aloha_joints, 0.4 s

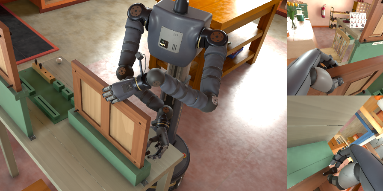R joints 46 -10 -89 65 -23 -59 -30, 581 176 103, 97 -24 -4, 17 80 -57, 23, tips 15 28 124, 24 66 125, 6 66 126, -10 40 62, -21 39 57. L joints 62 19 -41 90 69 -67 45, 599 -40 380, -20 -68 -70, -94 33 -6, 18, tips 17 -31 124, 22 -65 126, 4 -64 124, -13 -62 121, -26 -60 109. Torso joints 836. Base. Camera 1399 510 1194, -69 -33 -65, -51 86 10
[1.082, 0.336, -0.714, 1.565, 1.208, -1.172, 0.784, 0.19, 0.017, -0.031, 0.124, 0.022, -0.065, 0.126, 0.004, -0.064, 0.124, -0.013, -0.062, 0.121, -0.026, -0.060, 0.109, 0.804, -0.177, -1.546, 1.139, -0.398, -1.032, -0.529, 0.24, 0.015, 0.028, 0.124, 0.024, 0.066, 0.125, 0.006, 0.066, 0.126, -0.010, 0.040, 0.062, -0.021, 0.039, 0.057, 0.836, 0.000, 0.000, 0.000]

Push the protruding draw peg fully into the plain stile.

[1.081, 0.335, -0.716, 1.564, 1.203, -1.172, 0.788, 0.04, 0.019, -0.063, 0.110, 0.021, -0.049, 0.121, 0.004, -0.053, 0.120, -0.012, -0.059, 0.120, -0.026, -0.059, 0.108, 0.782, -0.193, -1.565, 1.142, -0.447, -1.075, -0.512, 0.24, 0.015, 0.027, 0.124, 0.024, 0.066, 0.125, 0.006, 0.065, 0.126, -0.010, 0.040, 0.065, -0.021, 0.039, 0.060, 0.836, 0.000, 0.000, 0.000]
